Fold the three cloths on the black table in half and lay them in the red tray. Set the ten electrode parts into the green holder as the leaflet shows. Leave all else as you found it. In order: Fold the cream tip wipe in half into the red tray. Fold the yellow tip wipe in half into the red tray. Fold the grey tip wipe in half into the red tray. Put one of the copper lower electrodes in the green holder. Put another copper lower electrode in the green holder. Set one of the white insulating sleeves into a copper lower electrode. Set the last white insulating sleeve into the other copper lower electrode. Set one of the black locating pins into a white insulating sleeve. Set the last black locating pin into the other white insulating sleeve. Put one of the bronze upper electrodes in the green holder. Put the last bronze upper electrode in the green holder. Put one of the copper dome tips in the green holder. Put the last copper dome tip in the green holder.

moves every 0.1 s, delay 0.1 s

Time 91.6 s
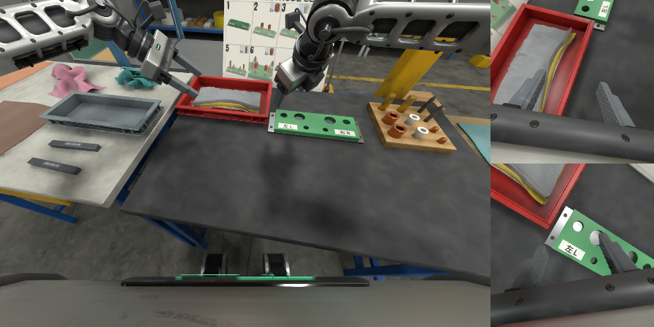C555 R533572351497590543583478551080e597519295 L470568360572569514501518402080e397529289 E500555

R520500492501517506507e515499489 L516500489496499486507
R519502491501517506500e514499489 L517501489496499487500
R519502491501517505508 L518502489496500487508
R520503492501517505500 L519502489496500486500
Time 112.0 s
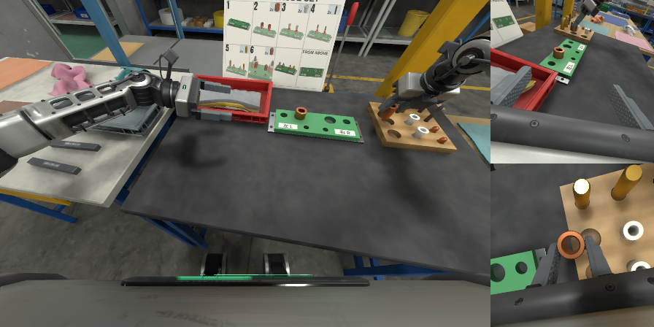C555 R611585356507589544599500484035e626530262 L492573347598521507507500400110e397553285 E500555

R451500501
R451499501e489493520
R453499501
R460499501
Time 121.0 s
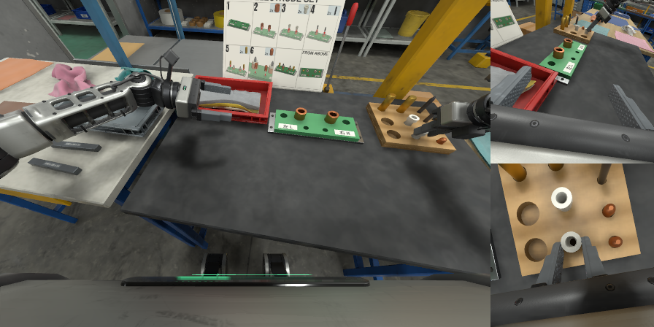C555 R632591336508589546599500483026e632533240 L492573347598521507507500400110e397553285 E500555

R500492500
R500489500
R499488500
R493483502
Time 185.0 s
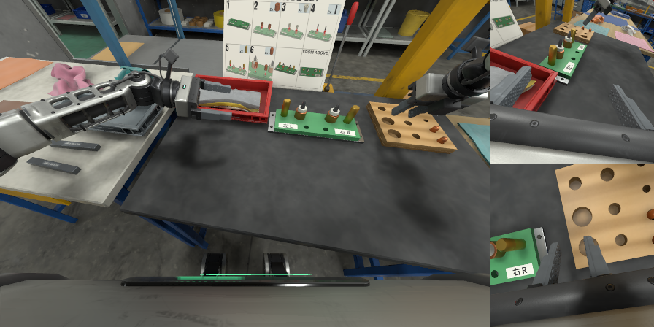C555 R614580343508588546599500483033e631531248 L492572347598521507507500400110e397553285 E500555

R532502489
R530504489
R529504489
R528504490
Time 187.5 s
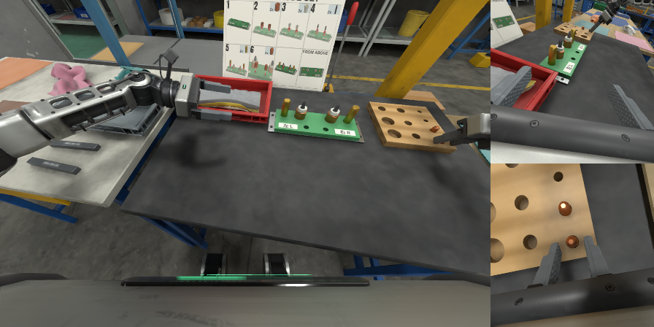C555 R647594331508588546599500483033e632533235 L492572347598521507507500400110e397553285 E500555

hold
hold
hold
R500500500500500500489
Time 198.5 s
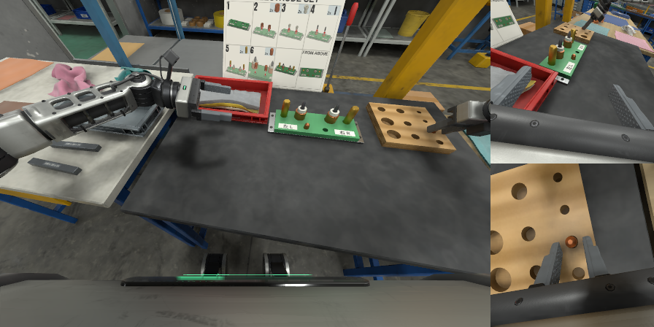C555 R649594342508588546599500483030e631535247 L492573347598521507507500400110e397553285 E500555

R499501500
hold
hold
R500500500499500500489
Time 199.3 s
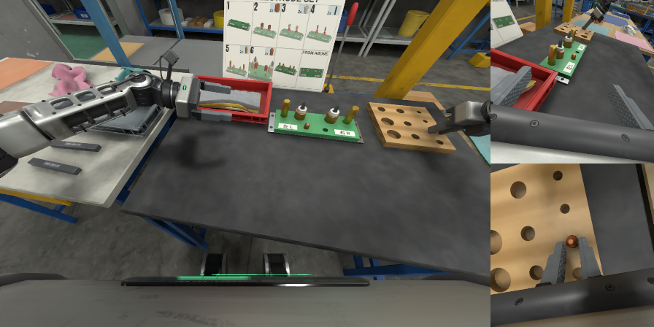C555 R649595342508589546599500483019e631535247 L492573347598521507507500400110e397553285 E500555

hold
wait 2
R500495500
R500490500
R500488500
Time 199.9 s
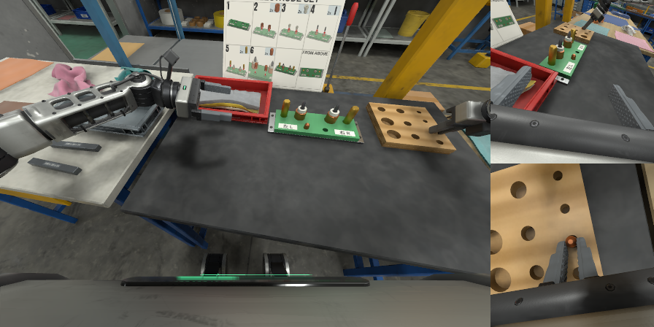C555 R649594342508589546599500483014e631535247 L492573347598521507507500400110e397553285 E500555

R499488499
R490487498
R480488496
R472492496
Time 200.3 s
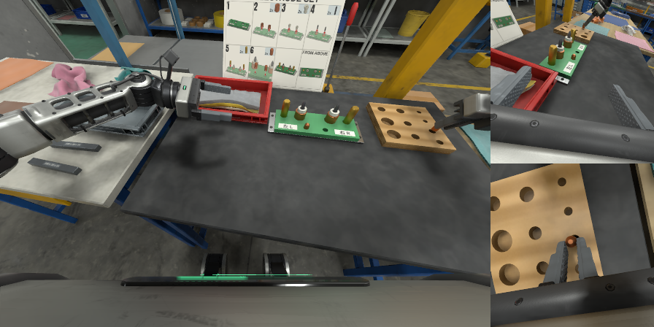C555 R647589342508589546599500483014e631534246 L492573347598521507507500400110e397553285 E500555

R467497497
R463499497
R459500497
R456500497
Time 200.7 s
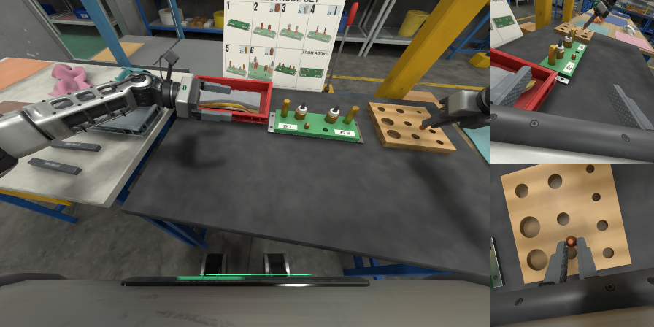C555 R633587340508589546598500483014e631533243 L492573347598521507507500400110e397553285 E500555

R454500497
R454500497
R455500498
R456500498
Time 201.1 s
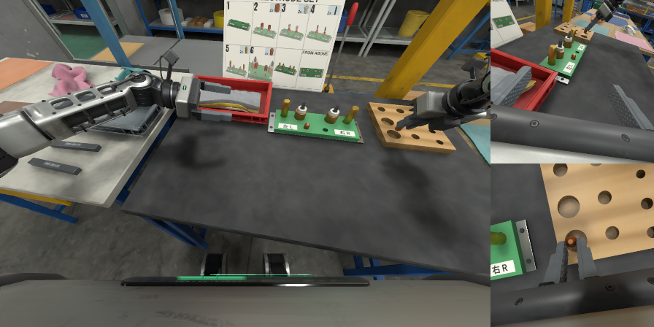C555 R614587339509589546598499483014e631534245 L492573347598521507507500400110e397553285 E500555

R457500498
R458500500e496499521
R459500503
R459500506
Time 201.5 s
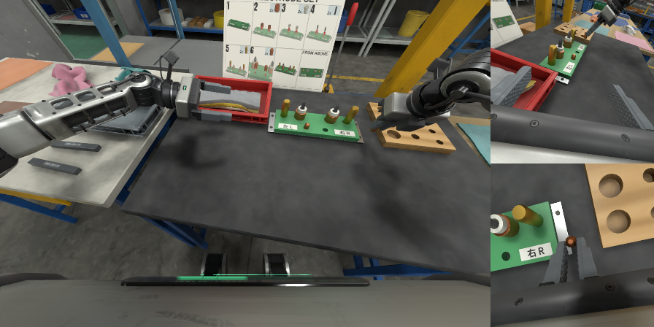C555 R595587338508589545598500483014e629534253 L492573347598521507507500400110e397553285 E500555

R460502506
R464502507
R468502507
R472503506
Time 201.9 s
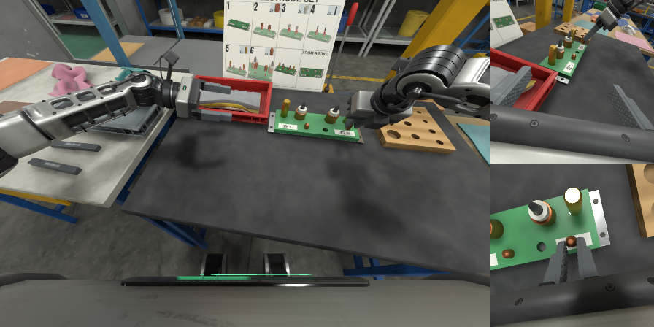C555 R578587341509589545598499483014e625536265 L492573347598521507507500400110e397553285 E500555

R476504505e489501519
R481505504501499500500e491500514
R487504503e492500511
R493503501
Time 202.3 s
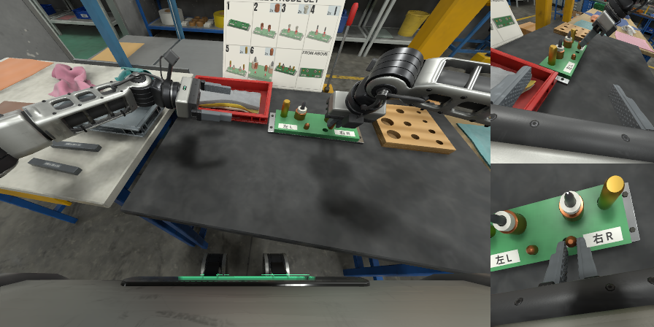C555 R566590343508588546599499483014e619537275 L492574347598521507507500400110e397553285 E500555

hold
hold
hold
R501502501
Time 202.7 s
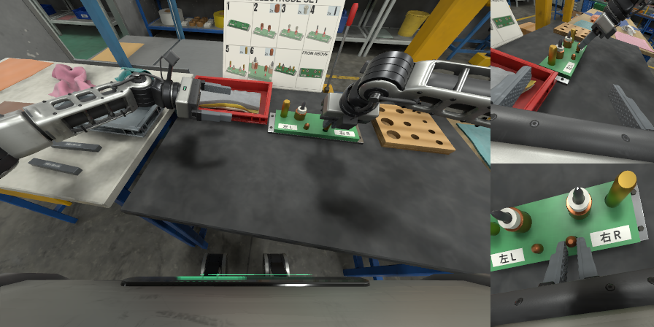C555 R565590343508588546599500483014e619537275 L492573347598521507507500400110e397553285 E500555

R501504501
R500504500
R500504500
R500504500
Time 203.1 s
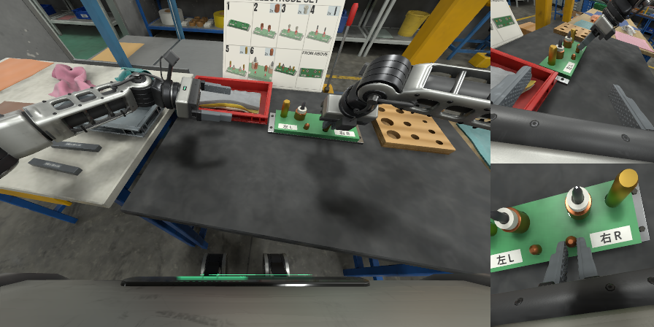C555 R565592344508588546599500483014e619538275 L492573347598521507507500400110e397553285 E500555

R500503500
R500503500
hold
R500501500
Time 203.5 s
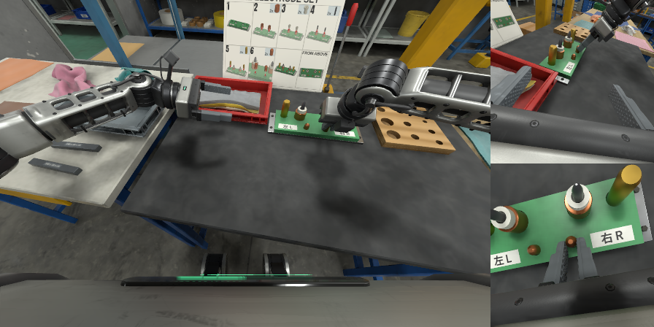C555 R565593344508588546599500483014e619538275 L492573347598521507507500400110e397553285 E500555

hold
hold
R500502500
R500504500
R500504500
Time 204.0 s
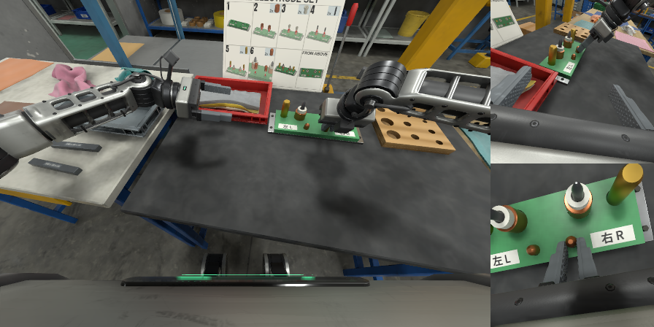C555 R565594344508588546599500483014e619538275 L492573347598521507507500400110e397553285 E500555

R500503500
R500503500
R500503500
hold
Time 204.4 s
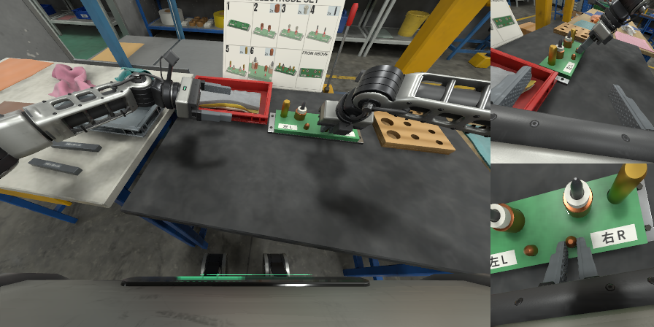C555 R565595344508588546599500483014e619539275 L492573347598521507507500400110e397553285 E500555

hold
R500500500499500500516
hold
R500499500
R500498500
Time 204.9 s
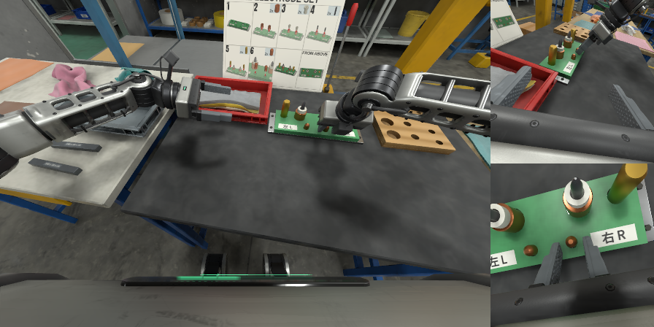C555 R565595344508589546599499483030e618539276 L492573347598521507507500400110e397553285 E500555

R500494499
R500489499500500500504
R500484499
R499480498500500500519
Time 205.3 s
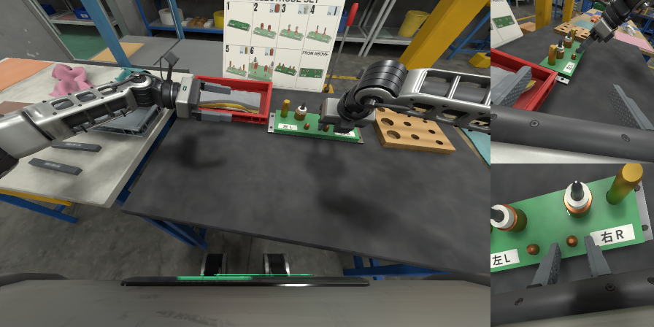C555 R565593343508589546599499483034e619538275 L492573347598521507507500400110e397553285 E500555

R499478495
R499477492500500500519
R498475488
R498472485500501500519
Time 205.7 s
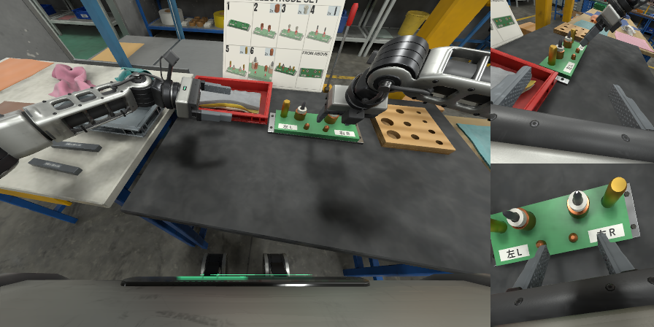C555 R565583341508589546599500483072e620535274 L492573347598521507507500400110e397553285 E500555

R497470480
R496468477500500500519
R496466474e504483492
R497467473e504485492
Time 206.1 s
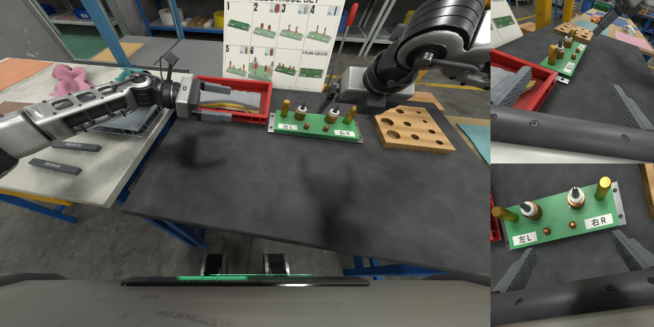C555 R564570333508588546599500483110e621531272 L492573347598521507507500400110e397553285 E500555

R498479483e502493496
R499493495e501497499
hold
hold
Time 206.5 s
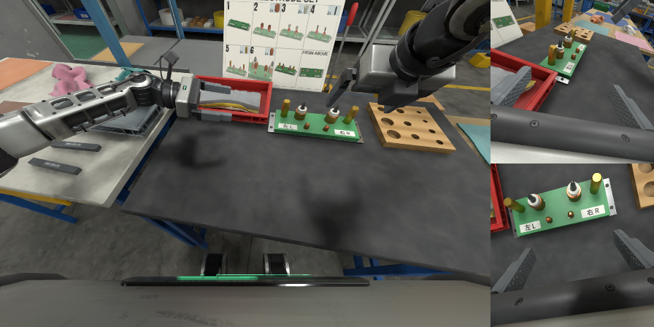C555 R563561325508588546599499483110e622526270 L492573347598521507507500400110e397553285 E500555

L493490489
L486479478
L483473474
L484474474
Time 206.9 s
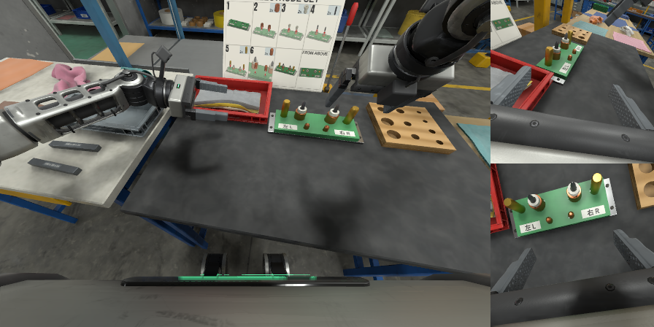C555 R563561326508588546599499483110e622526270 L489569342597521507508500400110e392551281 E500555

L484475474
L484475474
L484474474
L485477476
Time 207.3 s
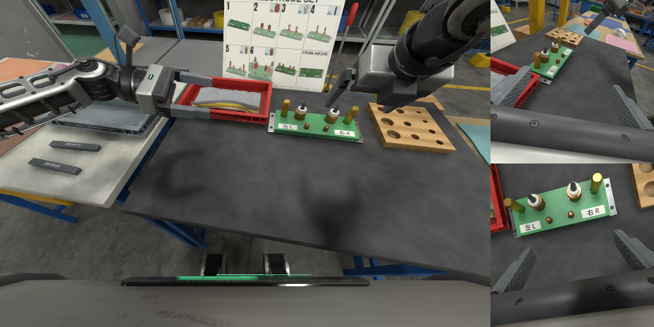C555 R563561326508588546599499483110e622526270 L482558331597521508508500400110e383544270 E500555

L491486485
hold
R500500500
hold
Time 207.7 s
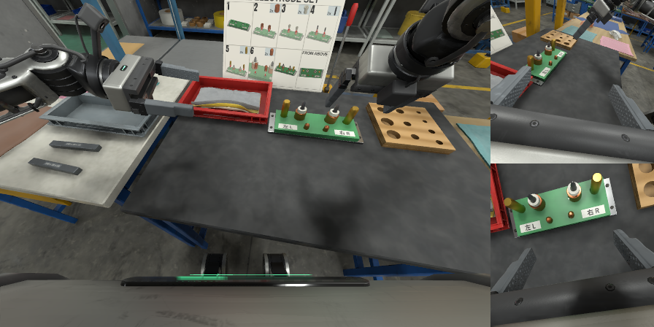C555 R563561326508588546599499483110e622526270 L478551324597521507508500400110e379541264 E500555

L500500500
hold
hold
hold
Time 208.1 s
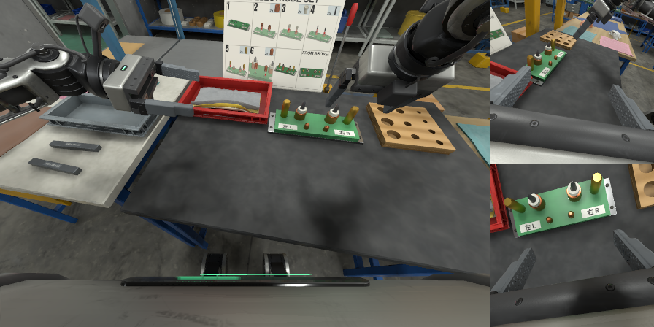C555 R563561325508588546599499483110e622526270 L478551324598521507507500400110e379541264 E500555

hold
hold
hold
hold
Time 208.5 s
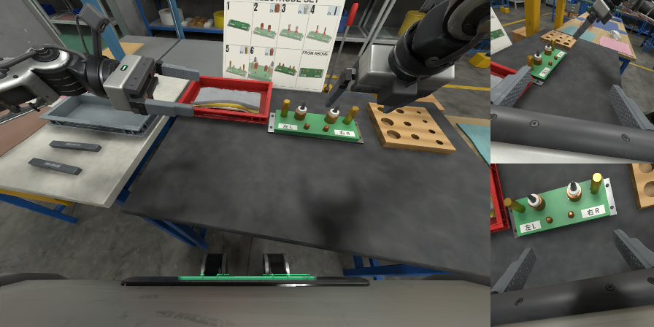C555 R563561325508588546599499483110e622526270 L478551324598521507507500400110e379541264 E500555

done
